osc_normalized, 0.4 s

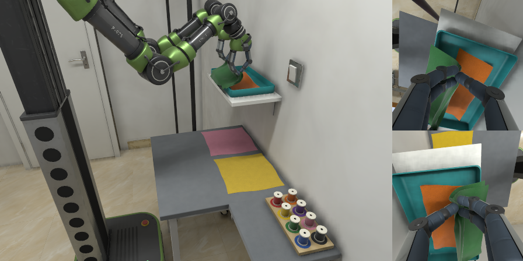R 661 -11 437, 0 -1 -100, -100 1 0, 0, tips 0 -7 142, 12 8 145, -12 8 145. L 670 194 444, 0 0 -100, 98 21 0, 0, tips 0 5 143, 12 -7 145, -12 -8 145. Base. Camera 263 -1042 777, 17 85 -50, 98 -21 -3

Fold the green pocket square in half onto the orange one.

[0.124, 0.001, -0.098, 0.000, 0.000, 0.000, 1.00, 0.000, 0.000, 0.000, 0.000, 0.000, 0.000, 0.000, 0.000, 0.000, 0.148, -0.003, -0.088, 0.003, -0.006, -0.013, 1.00, 0.000, 0.000, 0.000, 0.000, 0.000, 0.000, 0.000, 0.000, 0.000, 0.000, 0.000, 0.000]
